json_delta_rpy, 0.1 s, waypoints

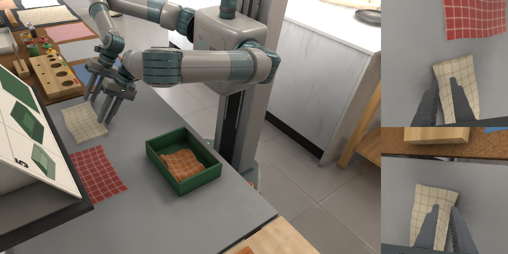R 581 -229 823, 54 0 -84, -84 1 -54, 22. L 583 -51 823, 54 -1 -84, 84 -1 54, 22. Base. Camera 826 875 1549, -45 -63 -64, -83 55 4

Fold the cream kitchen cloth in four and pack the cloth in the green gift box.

{"right": {"position": {"x": -15.0, "y": -1.4, "z": 23.5}, "rotation": {"roll": -0.1, "pitch": -0.1, "yaw": -0.1}}, "left": {"position": {"x": -16.1, "y": 2.0, "z": 22.5}, "rotation": {"roll": 0.2, "pitch": 0.4, "yaw": 0.1}}, "base": {"forward": 0.4, "left": -0.5, "turn_left": 0.0}}
